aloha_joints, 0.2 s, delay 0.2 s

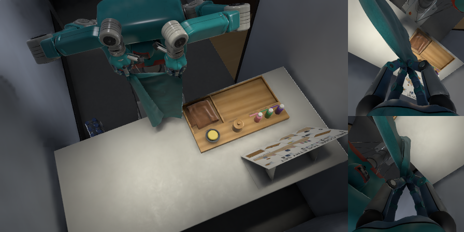R joints 119 46 -67 95 -55 103 -22, 351 -82 521, 1 1 -100, 22 -97 -1, 3, tips 0 -5 124, 8 0 123, 0 11 125, -9 0 124. L joints 118 50 -73 89 -55 103 -108, 397 112 516, -1 -4 -100, -100 -3 1, 0, tips 0 9 124, 7 0 124, 0 -4 127, -7 0 124. Torso joints 540. Base. Camera 993 62 1355, -44 1 -90, 16 99 -6
[2.064, 0.867, -1.275, 1.550, -0.966, 1.791, -1.887, 0.00, 0.000, 0.009, 0.124, 0.007, 0.000, 0.124, 0.000, -0.004, 0.127, -0.007, 0.000, 0.124, 2.080, 0.810, -1.177, 1.653, -0.951, 1.805, -0.379, 0.02, 0.000, -0.005, 0.124, 0.008, 0.000, 0.123, 0.000, 0.011, 0.125, -0.009, 0.000, 0.124, 0.540, 0.000, 0.000, 0.000]

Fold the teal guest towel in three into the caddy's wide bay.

[2.079, 0.858, -1.280, 1.537, -0.977, 1.826, -1.907, 0.00, 0.000, -0.009, 0.112, -0.018, 0.000, 0.107, 0.000, 0.027, 0.107, 0.019, 0.000, 0.105, 2.076, 0.811, -1.169, 1.661, -0.950, 1.806, -0.397, 0.00, 0.000, 0.016, 0.111, -0.017, 0.000, 0.106, 0.000, -0.018, 0.105, 0.017, 0.000, 0.105, 0.539, 0.000, 0.000, 0.000]
